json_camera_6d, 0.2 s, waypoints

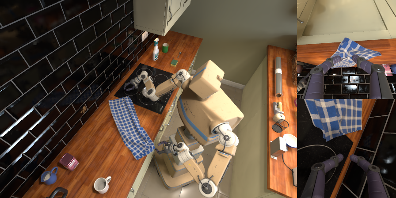R -220 -99 1609, -75 52 42, -64 -42 -64, 15, tips 0 -16 146, 0 16 147. L 73 371 1261, -65 17 74, -47 67 -57, 26, tips 0 22 146, 0 -21 146. Camera 2165, 3 -64 -77
{"right": {"position": [-0.220, -0.099, 1.609], "rotation": [0.159, 0.748, -0.644, -0.643, -0.416, -0.643], "gripper": 0.015, "thumb": [0.000, -0.016, 0.146], "index": [0.000, 0.016, 0.147]}, "left": {"position": [0.073, 0.371, 1.261], "rotation": [0.593, 0.722, 0.356, -0.471, 0.670, -0.574], "gripper": 0.026, "thumb": [0.000, 0.022, 0.146], "index": [0.000, -0.021, 0.146]}}

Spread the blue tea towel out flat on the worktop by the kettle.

{"right": {"position": [-0.234, -0.102, 1.588], "rotation": [0.134, 0.728, -0.673, -0.643, -0.452, -0.618], "gripper": 0.015, "thumb": [0.000, -0.016, 0.146], "index": [0.000, 0.015, 0.147]}, "left": {"position": [0.073, 0.371, 1.261], "rotation": [0.593, 0.722, 0.357, -0.471, 0.670, -0.574], "gripper": 0.026, "thumb": [0.000, 0.022, 0.146], "index": [0.000, -0.021, 0.146]}}
